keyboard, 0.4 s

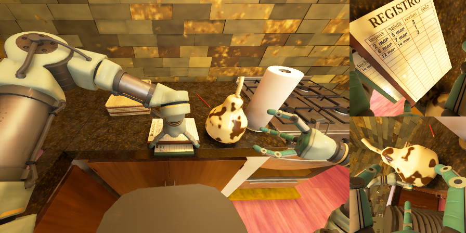R 309 305 268, -76 16 63, 5 98 -18, 124, tips 0 -70 147, 61 35 147, -61 35 146. L -3 408 336, -1 94 34, -1 -34 94, 142, tips 0 109 127, 96 -55 128, -95 -56 129. Camera 435, 0 67 74, 100 0 0

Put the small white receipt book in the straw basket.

L> d1 f6 thumb 0 -14 12 index -14 8 11 middle 12 7 9
